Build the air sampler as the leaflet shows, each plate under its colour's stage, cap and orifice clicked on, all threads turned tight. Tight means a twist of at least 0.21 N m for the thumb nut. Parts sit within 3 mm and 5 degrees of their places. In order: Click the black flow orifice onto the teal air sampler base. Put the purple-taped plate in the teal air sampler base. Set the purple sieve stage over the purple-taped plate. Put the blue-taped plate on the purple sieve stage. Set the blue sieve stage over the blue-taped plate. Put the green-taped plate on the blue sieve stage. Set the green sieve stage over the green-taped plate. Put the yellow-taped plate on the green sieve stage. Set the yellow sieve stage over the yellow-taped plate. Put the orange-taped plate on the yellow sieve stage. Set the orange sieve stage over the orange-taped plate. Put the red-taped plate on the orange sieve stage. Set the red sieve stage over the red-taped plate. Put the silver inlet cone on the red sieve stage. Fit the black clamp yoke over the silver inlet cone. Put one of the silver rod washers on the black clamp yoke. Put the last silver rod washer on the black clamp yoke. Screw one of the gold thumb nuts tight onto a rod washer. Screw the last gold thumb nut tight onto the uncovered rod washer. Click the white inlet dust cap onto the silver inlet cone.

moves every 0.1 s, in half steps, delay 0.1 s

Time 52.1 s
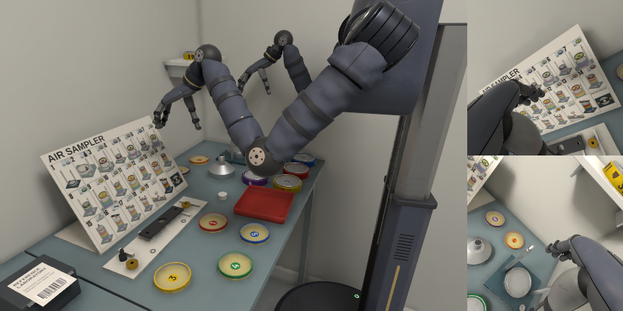C524 R520564564500600500404500526096t515488623i521606624m504606625r487607622l472604602e586581553 L458570472500600500596500474096t515512623i521394624m504394625r487393622l472396602e517572414

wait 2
Li501500500r500511501l500502501
Li502500500m501500500r500542494l502524507
Li502500500m502500500r502563467l506554496
Lr503550448l507561468
Lr502523457l505538455
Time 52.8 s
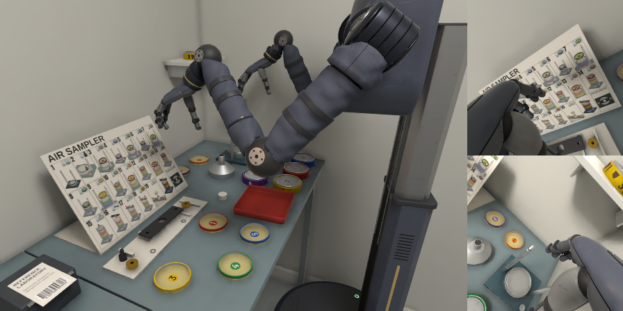C524 R520564564500600500404500526096t515488623i521606624m504606625r487607622l472604602e586581553 L458570472500600500596500474096t515512623i523395624m505394625r488450602l476438605e517572414

Ll501511465
Ll500500486
Lt500499500i500502501m500501500r500499495l500499494
R491506489495500504500e511502501 L495508491t500491501i500512501m500509500e499500483
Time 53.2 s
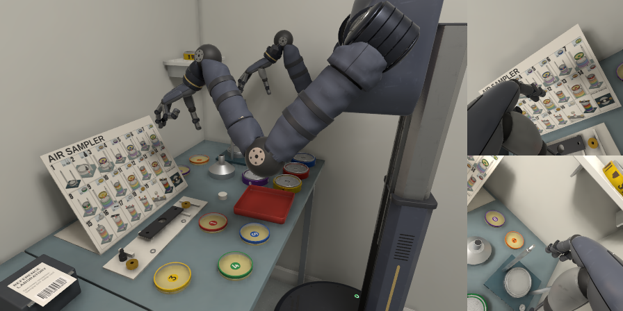C524 R520564564500600500404500526096t515488623i521606624m504606625r487607622l472604602e586581553 L458570472500600500596500474096t515512623i523394624m506394625r490461570l478462563e517572414

R480514472490500510500e528502503 L487520474501500502500t500489501i500514501m500512500e502504465
R467524452484500515500e539508494 L480536452t500485501i501511500m500512500e514512450
R455534434479498522500e531522459 L471550436501500504500t500487500i501510499m500512500e524516440
R446540423474498526500e525532426 L468558428501500504500t500487500i500511500m500512500
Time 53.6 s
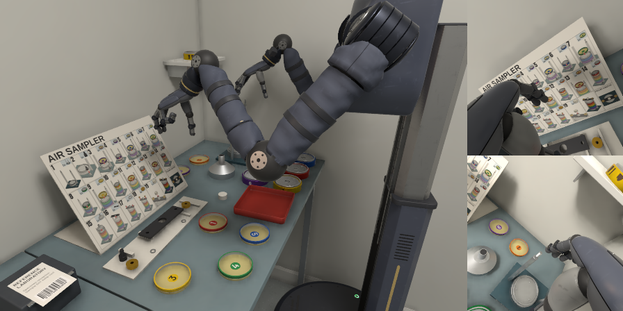C524 R514568557491599491404494527096t515488623i521606624m504606625r487607622l472604602e592584550 L454576465499600500596501473075t515498624i524409626m506407625r490460566l478461560e520574404

R442542421471500528500e528530416 L464562424501500504500t500486500i500512500m500512500
R449546420473500527500e548522436 L464562424501500504500t500488500i500512500m500512500
R465554421474500528500e572512455 L464562424501500504500t500490500i500512500m500512500
R499560429479500522500e593504469 L464560426501500504500t500491500i500507500m500512500
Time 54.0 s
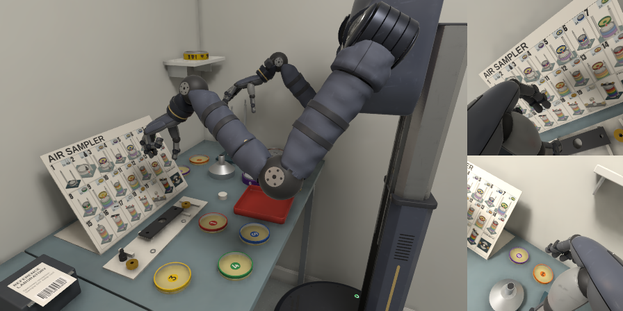C524 R501577538473592472406481528096t515488623i521606624m504606625r487607622l472604602e601588536 L446589449496600501596504473044t515482624i524425625m506423625r490460566l478461560e526576391

R538564439488500510500e607492486 L466560425502500506500t500493500i500505500m500505500
R568562451496498501500e614482483 L466560425t500497500i500503500m500504500
R584560458499498496500e614474470 L466562425501500504500t500501500i500501500m500501500
R589558464502500493500 L464562424501500504500t501489497i499506499m500507498r500500498l501500498
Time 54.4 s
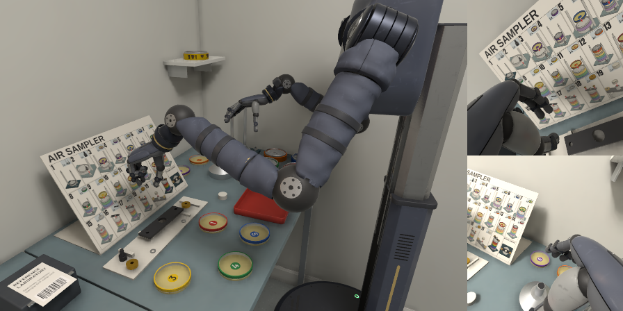C524 R510591526467588465407477529096t515488623i521606624m504606625r487607622l472604602e625585531 L438603433493600502596507473029t515475624i524432625m506431625r490460566l478461560e530575382

R589558467502500493500 L464562424502498506500t500499500i500501500m500501500r501500500l501500500
R590558469502500493500 L466560425502498506500t501489498i499506499m500505499r500500499l500500499
R590558469501500492500 L468556431501500504500t499504501i500498500m501498501r500500501l500500501
R590558469501500492500e590434484 L472546443499500506500
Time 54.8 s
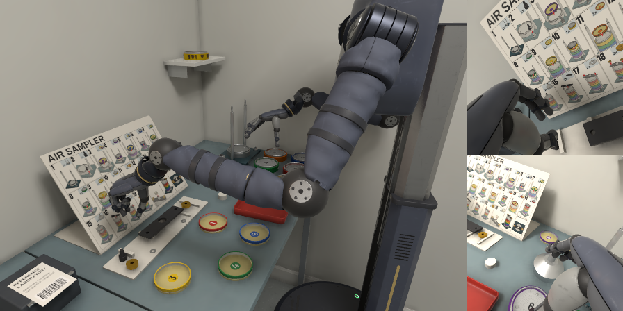C524 R530603518471590466406481529096t515488623i521606624m504606625r487607622l472604602e648574522 L430616417490599503596511474017t516468623i523436625m506435625r490460565l479461559e531574377

R589558467502500493500e582430496 L479534458
R587558468502498493500e569430491 L488520476m500499500
R585554468501498494500e557436482 L495506491
R571546474501500494500e543448481
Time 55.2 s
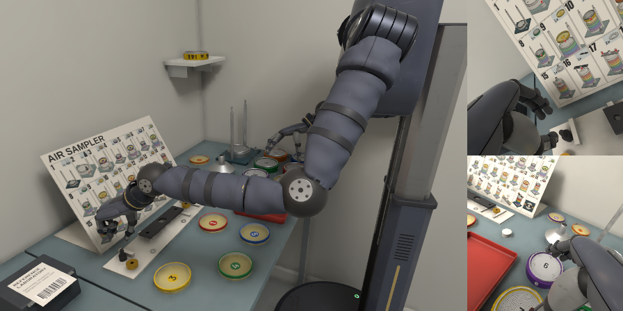C524 R549616511476591467405486529096t515488623i521606624m504606625r487607622l472604602e664559519 L426623409488599503596513474026t515474624i523433625m507433625r490460566l479461560e530573376

R553534480501500494500
R532520489
hold
R500502500
